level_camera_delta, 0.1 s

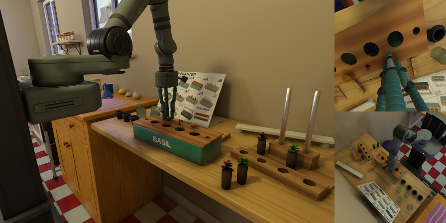R -4 265 839, 1 100 0, -93 1 38, 25. Base. Camera 370, -1 28 96, 100 2 0

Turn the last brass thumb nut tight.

R501500498500506500490 B500500500
